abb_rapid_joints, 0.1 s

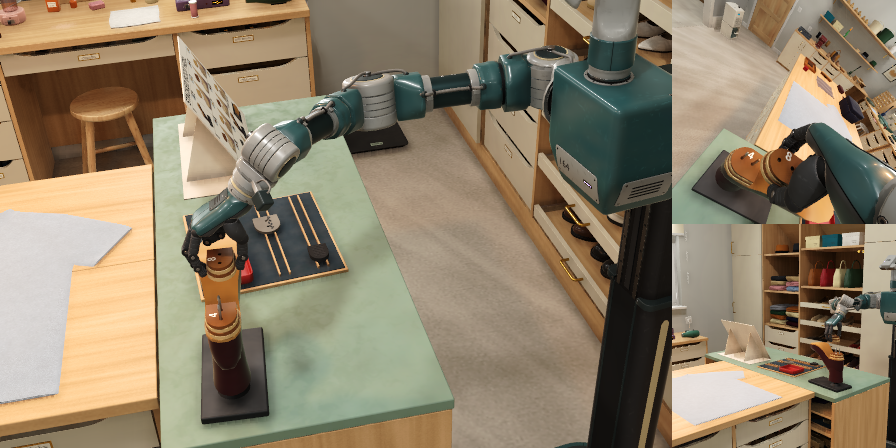R joints 87 17 -76 62 50 -78 57, 743 -48 270, 0 1 -100, 98 -21 0, 46, tips 15 16 124, 23 77 125, 7 77 125, -10 42 56, -22 41 51. Torso joints 828. Base. Camera 879 1144 1129, -23 -80 -56, -95 31 -6
MoveAbsJ [86.7,17.0,-75.9,62.2,50.4,-78.3,56.6], vmax, fine, tool0;
g_MoveTo 46.0;
Set_thumb [15.4,15.7,124.2];
Set_index [23.3,76.7,125.3];
Set_middle [6.6,76.9,125.0];
Set_ring [-10.1,42.1,56.1];
Set_little [-21.9,41.3,50.8];
Set_torso [827.6];
Set_base [0.0,0.0,0.0];

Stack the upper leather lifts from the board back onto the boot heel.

MoveAbsJ [87.0,11.1,-76.9,54.5,49.7,-75.8,56.2], vmax, fine, tool0;
g_MoveTo 31.2;
Set_thumb [16.3,30.6,122.2];
Set_index [22.5,69.3,124.4];
Set_middle [6.5,69.5,123.3];
Set_ring [-10.6,41.6,56.7];
Set_little [-21.1,40.5,51.4];
